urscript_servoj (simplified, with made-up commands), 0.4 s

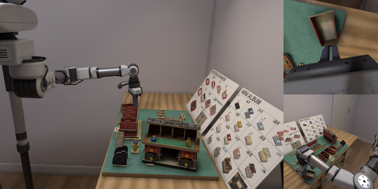R joints -80 84 84 89 98 91 160, 715 341 46, 9 2 -100, -21 98 0, 9. Torso joints 608. Base. Camera 544 -921 506, 15 94 -29, 99 -15 3
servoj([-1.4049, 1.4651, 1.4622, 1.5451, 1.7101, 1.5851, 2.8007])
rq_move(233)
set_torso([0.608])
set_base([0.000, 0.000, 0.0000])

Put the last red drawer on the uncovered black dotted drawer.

servoj([-1.3986, 1.5406, 1.3889, 1.5687, 1.6371, 1.6734, 2.6276])
rq_move(254)
set_torso([0.610])
